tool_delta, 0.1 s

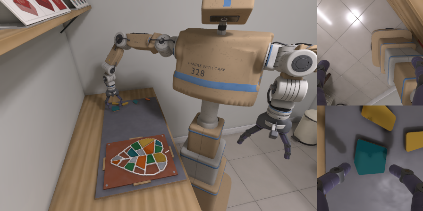R -352 702 1085, 0 100 0, 94 0 35, 61, tips 0 -39 146, 0 38 147. L 355 468 425, 0 100 0, -87 0 49, 126, tips 0 75 146, 0 -74 147. Base. Camera 753, -2 55 84, 100 3 0

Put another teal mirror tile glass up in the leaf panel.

R500500505500500500494t500505500i500495500 L500500500500500500500 B500500500
